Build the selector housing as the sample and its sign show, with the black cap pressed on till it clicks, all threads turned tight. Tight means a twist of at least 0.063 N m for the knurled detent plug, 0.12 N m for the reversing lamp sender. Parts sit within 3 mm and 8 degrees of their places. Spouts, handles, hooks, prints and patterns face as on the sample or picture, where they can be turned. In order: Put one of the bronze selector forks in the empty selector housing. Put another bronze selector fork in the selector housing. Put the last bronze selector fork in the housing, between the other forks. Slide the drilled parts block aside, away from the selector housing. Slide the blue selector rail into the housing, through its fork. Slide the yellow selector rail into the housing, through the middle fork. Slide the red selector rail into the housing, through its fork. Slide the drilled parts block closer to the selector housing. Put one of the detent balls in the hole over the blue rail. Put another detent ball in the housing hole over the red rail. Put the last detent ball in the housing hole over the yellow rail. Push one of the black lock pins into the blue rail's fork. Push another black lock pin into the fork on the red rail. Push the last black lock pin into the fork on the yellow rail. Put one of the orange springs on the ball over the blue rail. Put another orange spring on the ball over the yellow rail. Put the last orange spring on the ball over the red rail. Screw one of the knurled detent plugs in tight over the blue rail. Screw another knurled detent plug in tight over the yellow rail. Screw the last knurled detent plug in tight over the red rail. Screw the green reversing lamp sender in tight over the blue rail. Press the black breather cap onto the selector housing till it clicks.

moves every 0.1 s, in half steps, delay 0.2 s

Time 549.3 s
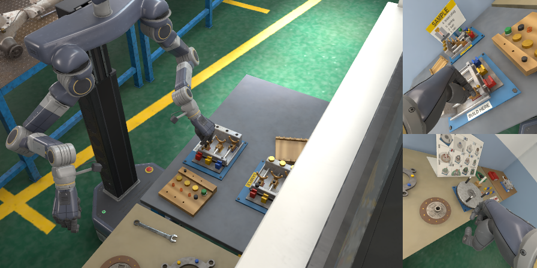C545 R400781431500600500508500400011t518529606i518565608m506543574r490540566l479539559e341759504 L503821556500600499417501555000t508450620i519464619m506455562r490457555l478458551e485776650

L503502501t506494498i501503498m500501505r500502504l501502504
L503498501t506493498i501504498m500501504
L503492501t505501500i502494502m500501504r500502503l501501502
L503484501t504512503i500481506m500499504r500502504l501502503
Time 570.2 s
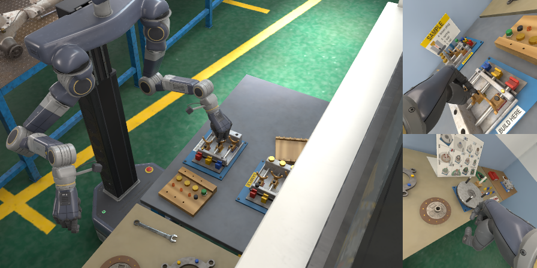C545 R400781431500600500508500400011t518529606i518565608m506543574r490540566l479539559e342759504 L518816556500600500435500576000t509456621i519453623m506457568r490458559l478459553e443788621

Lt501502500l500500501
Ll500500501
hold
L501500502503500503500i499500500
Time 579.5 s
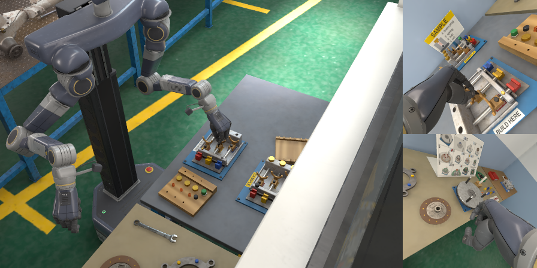C545 R400781431500600500508500400011t518529606i518565608m506543574r490540566l479539559e342759504 L518817556501600498430502571000t515458624i517447625m507456569r490460561l479460555e441787621

L499510503
L499510503i500503499m500500501
L499512503t502482492i503518492
L499516503t505467482i507532481
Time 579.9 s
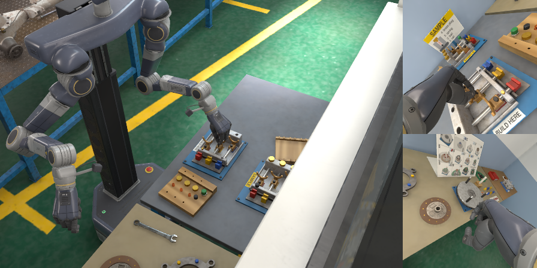C545 R400781431500600500508500400011t518529606i518565608m506543574r490540566l479539559e342759504 L519818556502600498430503571000t515458624i517447625m507456567r490459560l479459554e440787621

L500522504t507460475i509539473m500499498r499499498l500500498
L498526505m500500497
L498526505m500500497r500499497
L498528505t508462476m500500497r500499498l500499498
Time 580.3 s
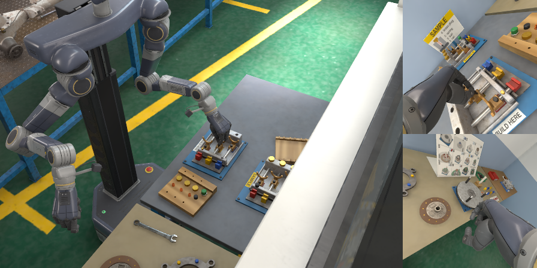C545 R400781431500600500508500400011t518529606i518565608m506543574r490540566l479539559e342759504 L519819556502600497430504571000t513455623i517448625m507456567r490459559l479459553e440787621

L498530505t508461476i509539473m500499498r500499498
L498530505
L498530505m500499499r500499499
L498536505
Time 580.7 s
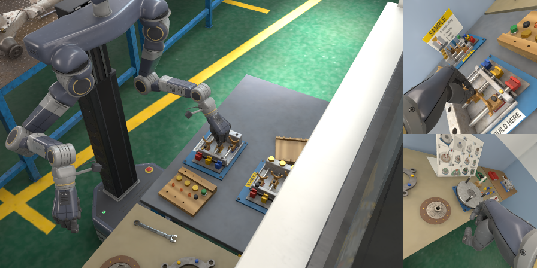C545 R400781431500600500508500400011t518529606i518565608m506543574r490540566l479539559e342759504 L518821556503600497430504571000t513455623i517448625m507455564r490458556l478458551e439787621

L503500501501500502500
hold
L504502500
Lt509466479i508537476
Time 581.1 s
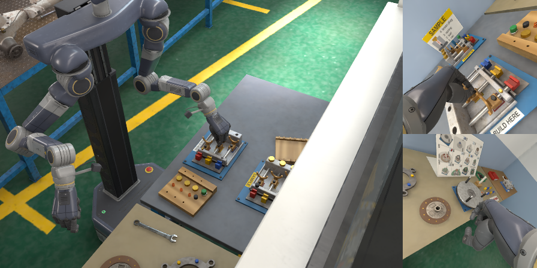C545 R400781431500600500508500400011t518529606i518565608m506543574r490540566l479539559e342759504 L518821556502600497430504571000t511453622i517448625m507455563r490457556l478458551e438787621

Lt510472484i507532481
Lt510482490i503512492m500502501r500500501
L498498505503500501500m500501501l500500501
L498494505t508492496i501503498m500500502r500501502
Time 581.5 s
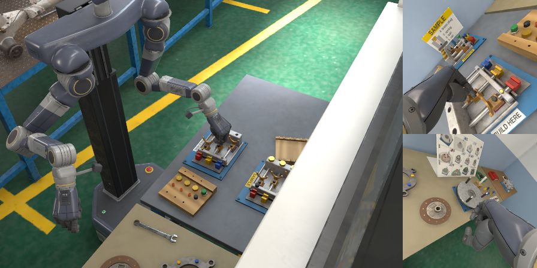C545 R400781431500600500508500400011t518529606i518565608m506543574r490540566l479539559e342759504 L519821556502600497430503571000t509442617i520465617m506453562r490457556l478458551e439787621

L499488503t506510504i498487505m500502505r500502506l500501503
L501484502t504523508i497476507m500503507r500502508l500501505
L501486502t504523508i497476506m500503510l500501504
L501490502t505519506i498480505r500501503
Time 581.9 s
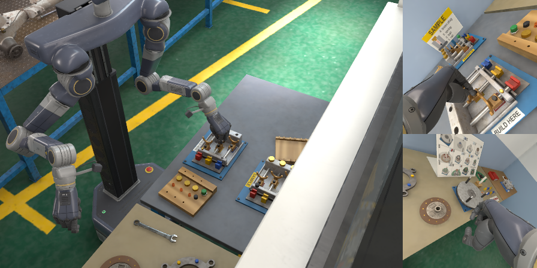C545 R400781431500600500508500400011t518529606i518565608m506543574r490540566l479539559e342759504 L518820557501600499430502571000t508447618i519461619m506454565r490459561l478459553e439787621

L499496503m500501504r500500502l500500502
Lt502503500m500500502
Ll501501503
hold
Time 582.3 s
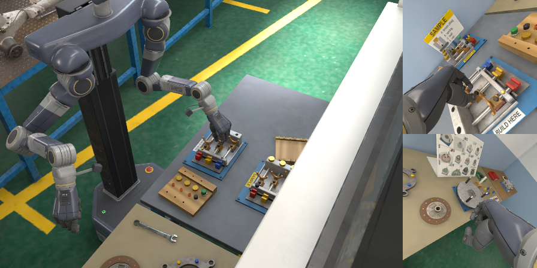C545 R400781431500600500508500400011t518529606i518565608m506543574r490540566l479539559e342759504 L518818557502600499430502571004t513467625i517439624m506457574r490460566l478460557e440787621

Lt501500500
hold
Li499500500
hold
L501502504t501499499i499500500
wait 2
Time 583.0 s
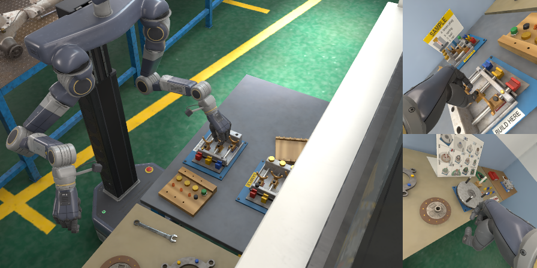C545 R400781431500600500508500400011t518529606i518565608m506543574r490540566l479539559e342759504 L518818557502600499430502571005t514468625i516439624m506457574r490459566l479461560e440787621

L499498503
hold
L498502501
L498508501501500502500
L498508501t500496500
hold
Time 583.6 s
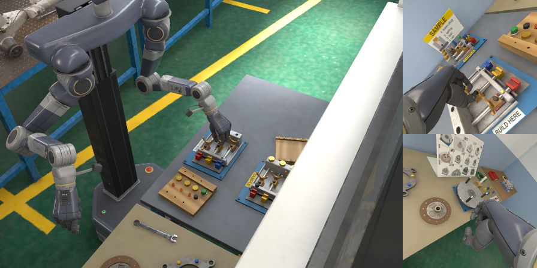C545 R400781431500600500508500400011t518529606i518565608m506543574r490540566l479539559e342759504 L518819557501600499430502571004t515467624i516439624m506457574r490459566l479461560e440787621

Lt500496500
Lt500496500
hold
Lt500496500i499496500
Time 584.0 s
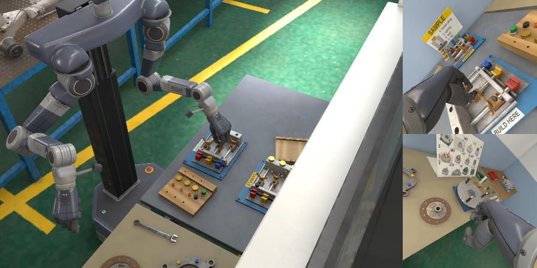C545 R400781431500600500508500400011t518529606i518565608m506543574r490540566l479539559e342759504 L518820556501600499430501571000t515462624i516439624m506457574r490459566l479461560e440787621

Lt500496500
Lt500499499i500499499
Lt501496498i501505498m500500498r500500498l500500498
Lt500499500i499500500m500500499r500501500l501500500
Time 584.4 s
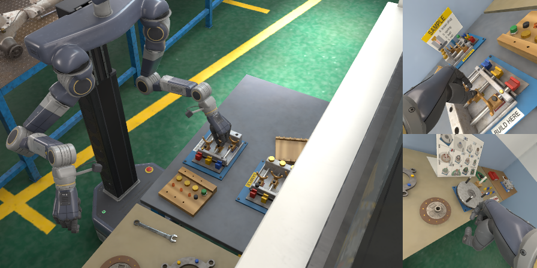C545 R400781431500600500508500400011t518529606i518565608m506543574r490540566l479539559e342759504 L518820556501600499430501571000t515458624i515436624m506456575r490459566l479461560e440787621

Li499497501m500500501
Li499497501m500500501r500500501l500500501
hold
hold
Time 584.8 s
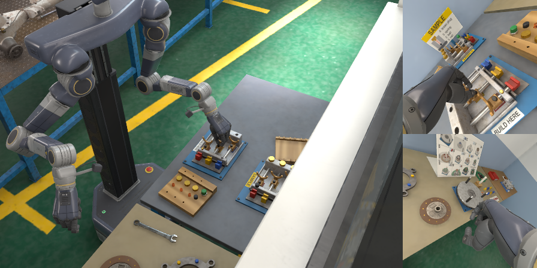C545 R400781431500600500508500400011t518529606i518565608m506543574r490540566l479539559e342759504 L518820556501600499430501571000t515457624i515435624m506456574r490460566l479461560e440787621

Li500497500
Lt500497499i500500499m500500499r500500499
Lt501492497i501505498m500500497r500500497l500500497
Lt501489495i501509497l501500497
Lt501492497i501507498m500500497r500500497
Lt500498500i500501500m500500497r500500497l501499497
Lt499504501i499496501m500500497r500500497
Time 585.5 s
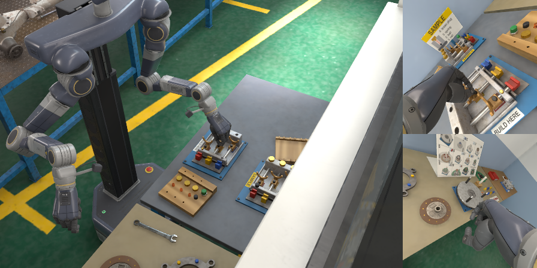C545 R400781431500600500508500400011t518529606i518565608m506543574r490540566l479539559e342759504 L518820556501600499430501571000t516450621i516439622m507456572r490460564l479461557e440787621

Lm500500497r500500497l500500498
Lt500501500i500499500r499499498l500500499
Lt501495498i501505498m500500498
Lt501492497i501508498m500500497r500499498l500499499
